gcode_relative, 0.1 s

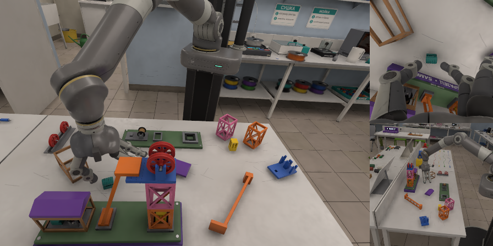R 745 -130 62, 0 0 -100, -65 76 0, 45, tips 0 -35 176, 30 122 159, 0 33 178, -30 123 159. Camera 1021 162 521, -79 -19 -59, -29 95 8

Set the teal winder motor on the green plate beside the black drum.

G91 G1 X0.2 Y0.1 Z-3.3 A0.0 B0.0 C0.0 S45.1
